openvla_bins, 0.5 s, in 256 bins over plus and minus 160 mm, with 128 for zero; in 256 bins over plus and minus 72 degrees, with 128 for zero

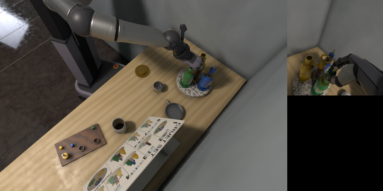R 218 -135 804, 20 13 97, 83 50 -24, 19, tips 12 23 105, 20 54 106, 5 55 105, -8 36 47. Base. Camera 873, 0 -42 -91

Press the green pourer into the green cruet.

128 129 131 127 128 128 13 128 128 128 128 128 128 128 128 128 128 128 128 128 128 128
